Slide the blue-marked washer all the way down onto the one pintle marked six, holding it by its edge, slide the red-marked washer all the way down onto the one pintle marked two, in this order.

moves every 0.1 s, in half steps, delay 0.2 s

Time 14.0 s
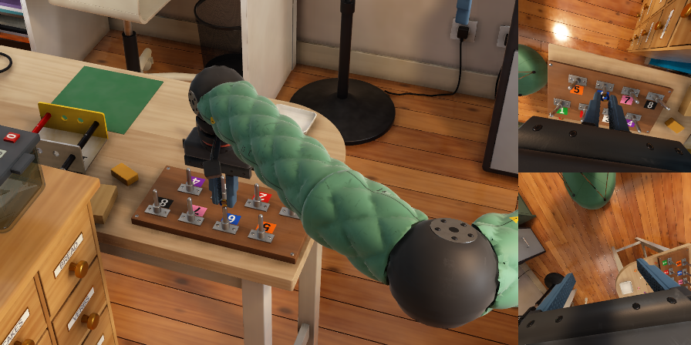C541 R585687571500600500453500412110e651650678 L480746515500600500406500534015e547673409

hold
hold
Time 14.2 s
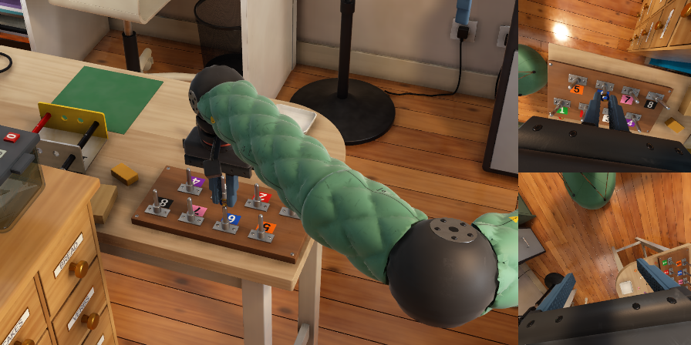C541 R585687572500600500453500412110e651650678 L480746516500600500406500534015e547673409

L502498500
L502502500
L502506502
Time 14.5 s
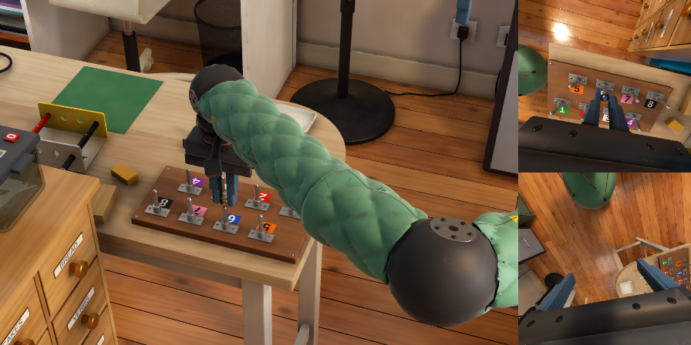C541 R585687572500600500453500412110e651650678 L480746516500600500406500534015e547673409

L504508502
L504508502
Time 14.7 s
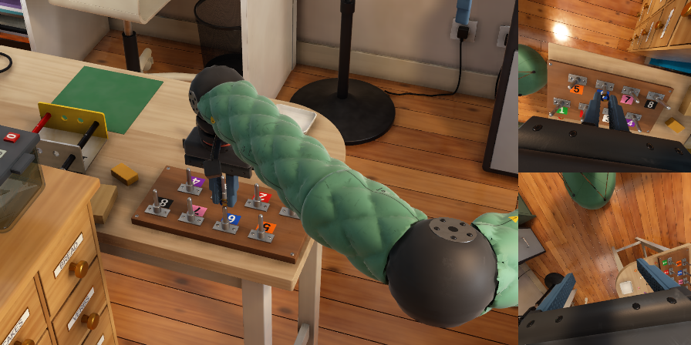C541 R585687571500600500453500412110e651650678 L480747516500600500406500534015e547673409

L502508500
L502508500
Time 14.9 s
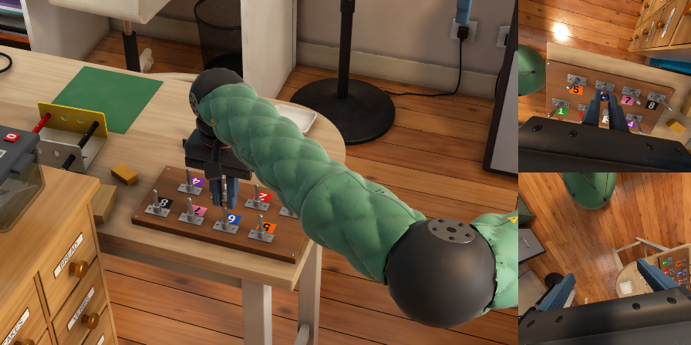C541 R585687572500600500453500412110e651650678 L481748516500600500406500534015e547674409

L502508500
L504508502
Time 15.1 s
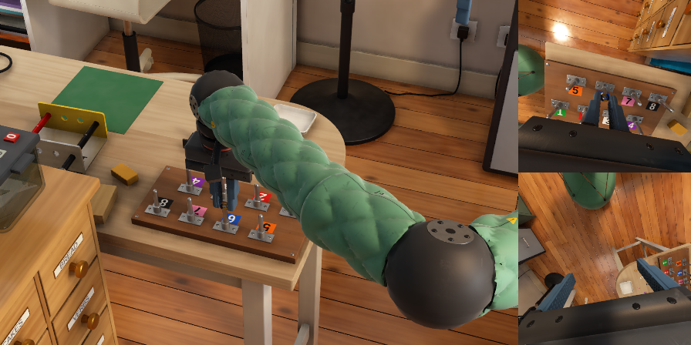C541 R585687571500600500453500412110e651650678 L480749516500600500406500534015e547674409

L504506502
L504506502
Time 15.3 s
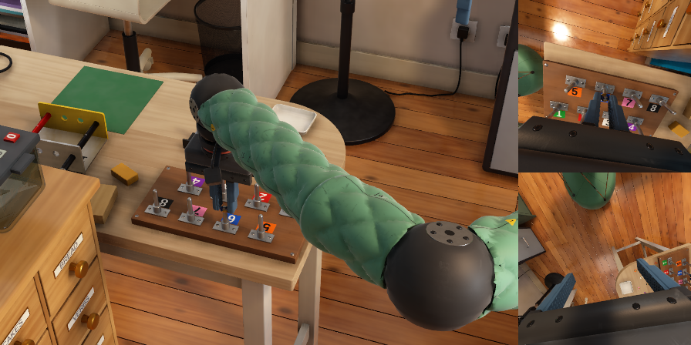C541 R585687571500600500453500412110e651650678 L480751516500600500406500534015e547675410

L502508502
L502508500
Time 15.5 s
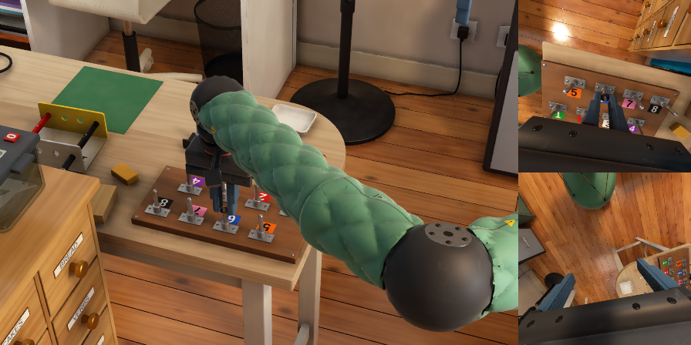C541 R585687571500600500453500412110e651650678 L480752516500600500406500534015e547675410

L502508500
L502508500
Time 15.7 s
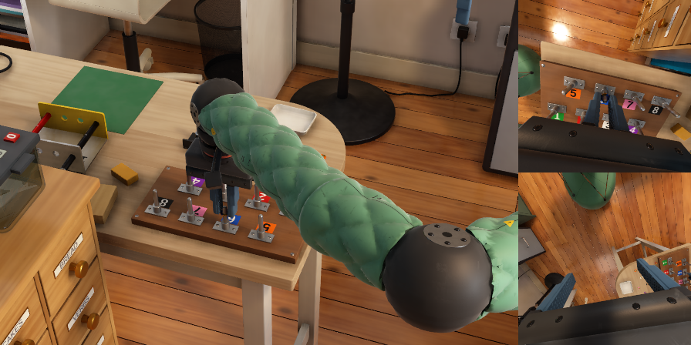C541 R585687572500600500453500412110e651650678 L480753516500600500406500534015e546676410

L502508500
L502508500
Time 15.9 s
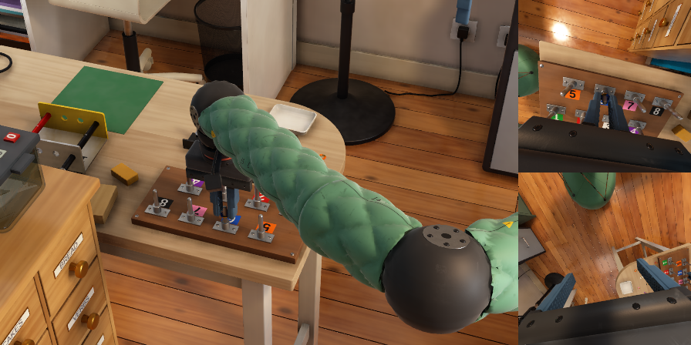C541 R585687572500600500453500412110e651650678 L480754516500600500406500534015e546676410

L502508500
L502508500
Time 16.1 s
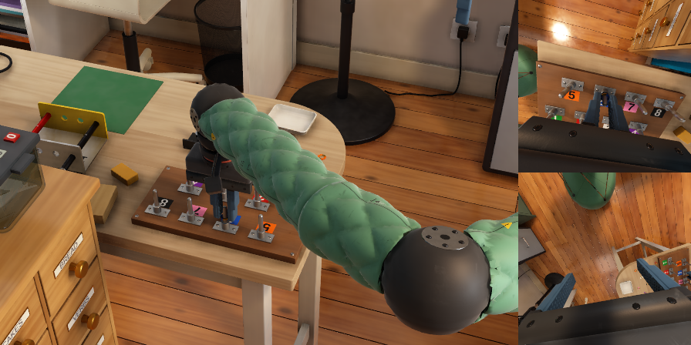C541 R585687572500600500453500412110e651650678 L480755516500600500406500534015e546677410

L502504500
L502502500
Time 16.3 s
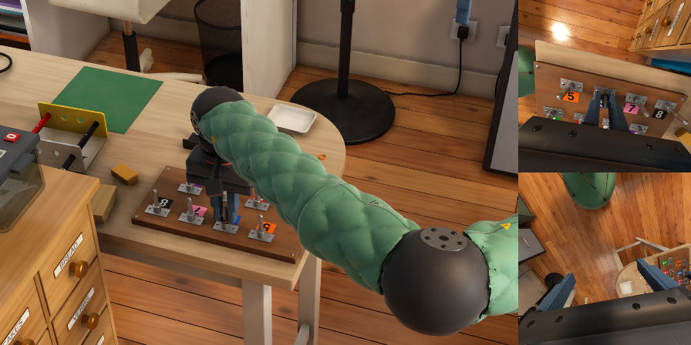C541 R585687572500600500453500412110e651650678 L480757516500600500406501534015e546678410

L502502500
L504502500
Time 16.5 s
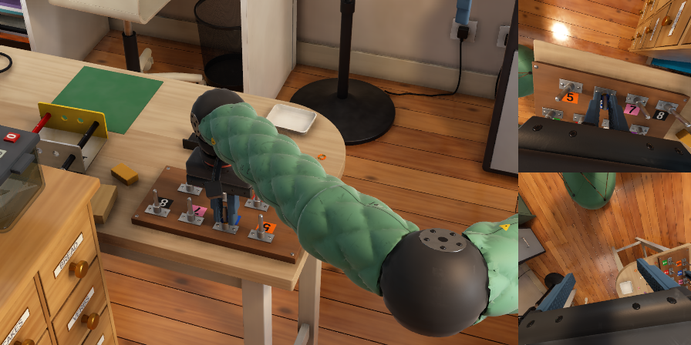C541 R585687571500600500453500412110e651650678 L480757516500600500406500534015e546678410

hold
hold
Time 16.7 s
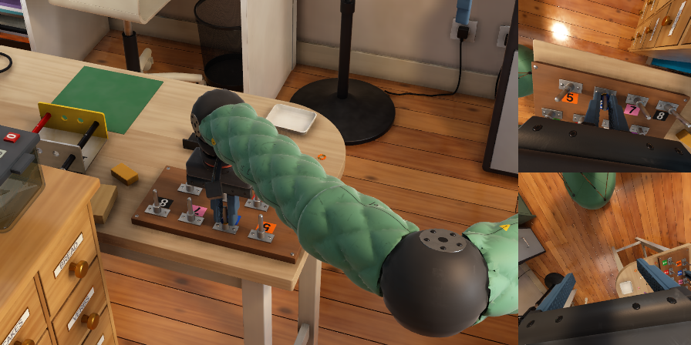C541 R586687571500600500453500412110e651650678 L480757516500600500406500534015e546678410

L502496500
hold
hold
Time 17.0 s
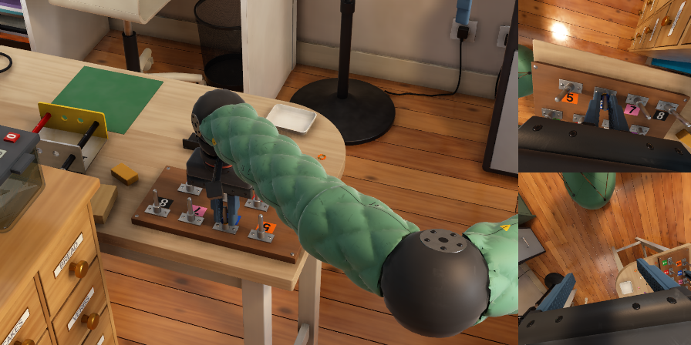C541 R585687571500600500453500412110e651650678 L480757516500600500406500534015e546678410

hold
L502496500500500502510
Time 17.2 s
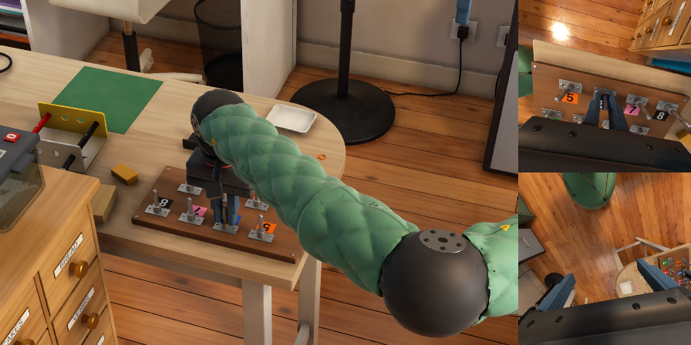C541 R585687572500600500453500412110e651650678 L480757516500600500406500534015e546678410

hold
L502496500500500500500
hold
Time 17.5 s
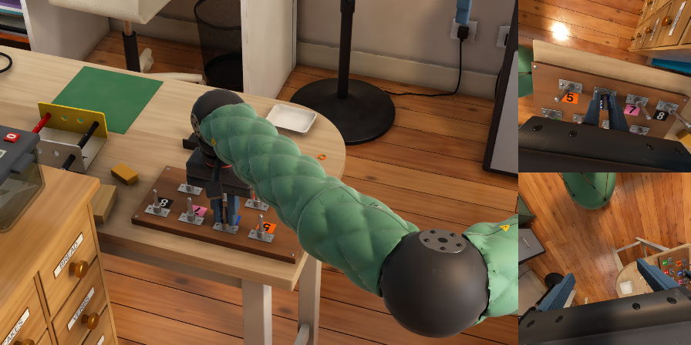C541 R585687571500600500453500412110e651650678 L480757516500600500406500534016e546678409

L504490502
L504470502
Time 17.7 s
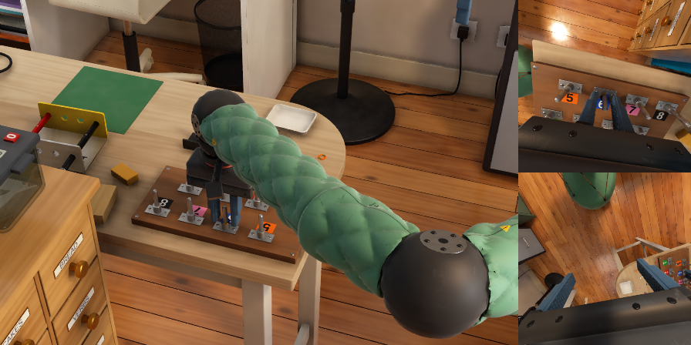C541 R585687571500600500453500412110e651650678 L480757516500600500406500534025e546678410

L508446504
L516424510e500476512
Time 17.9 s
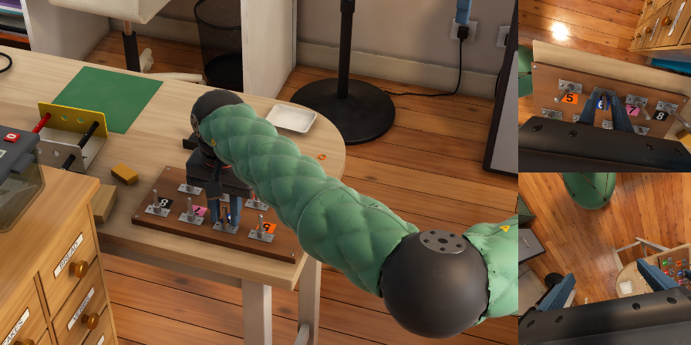C541 R585687571500600500453500412110e651650678 L480756516500600500406500534025e546678409

L534426521e500472514
L559450537e496478518
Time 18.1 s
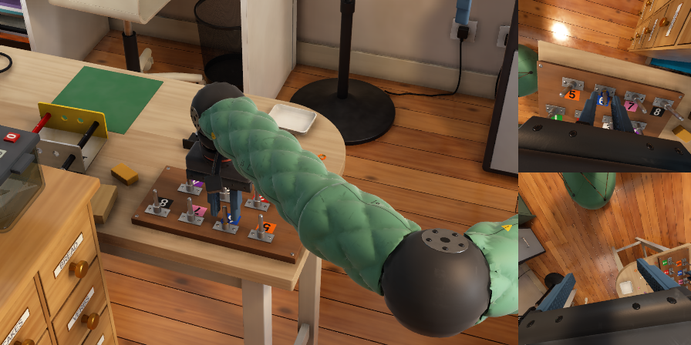C541 R585687571500600500453500412110e651650678 L481751516500600500406500534025e547675409

L579482549e492486522
L587496556
